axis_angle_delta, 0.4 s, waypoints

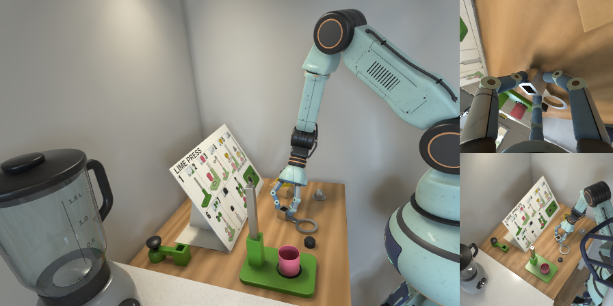R 381 -80 866, 17 51 -85, -98 0 -20, 34, tips 0 -25 146, 19 11 147, -23 15 147. Base. Camera 245 676 1402, 36 -85 -38, -93 -34 -11

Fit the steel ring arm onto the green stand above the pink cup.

position: 0.0 0.2 2.6; gripper: 1.9; thumb: 0.0 1.0 -0.6; index: 0.0 0.0 0.0; middle: 1.3 -1.7 -0.7
base: 0.0 0.0 0.0
